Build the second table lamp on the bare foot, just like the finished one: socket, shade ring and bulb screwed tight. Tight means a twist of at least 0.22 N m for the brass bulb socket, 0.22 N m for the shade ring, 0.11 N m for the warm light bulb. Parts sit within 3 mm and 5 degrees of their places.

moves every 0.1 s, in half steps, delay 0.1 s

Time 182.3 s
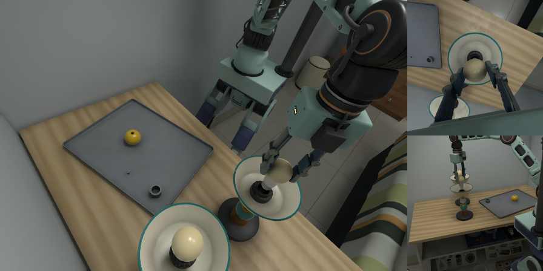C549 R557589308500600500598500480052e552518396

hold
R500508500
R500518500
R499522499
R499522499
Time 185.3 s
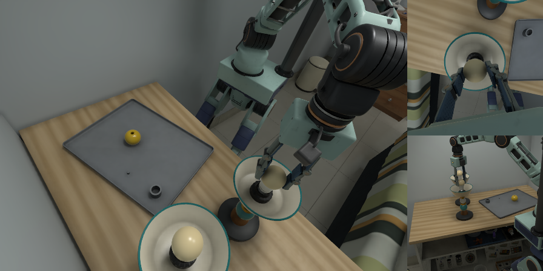C549 R557596308500600499409500542052e569517395

R500502500499612499500
R500502500499612499500
R500502500499612499500
R500500500497612500500
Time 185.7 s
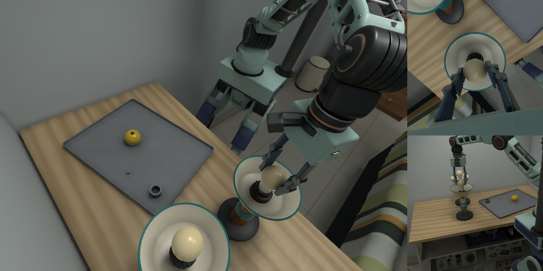C549 R557596308500600501474499597052e573518394

R500500500497612500500
R500500500497612500500
R499500501496614501500e528504501
R499500501496614501500
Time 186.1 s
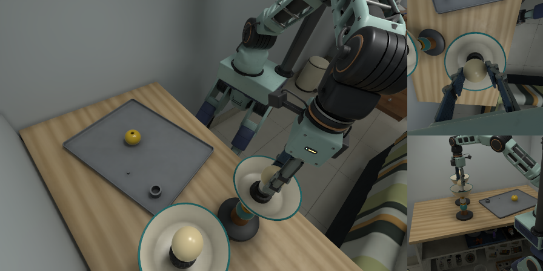C549 R557596308500600501556499583052e576520393

R499500501496614501500
R500500503499604501512
R500500503500564503500
R501500501500522503500
